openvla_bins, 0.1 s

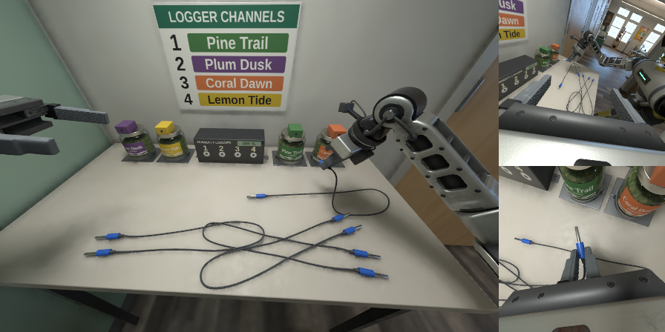R 224 -6 477, -21 47 85, 87 -31 39, 13. L -265 -57 255, 97 6 22, 16 53 -83, 110. Base. Camera 1230, 0 -78 -63

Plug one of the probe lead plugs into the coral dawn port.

137 123 128 128 139 137 0 128 128 128 128 128 128 255 128 128 128
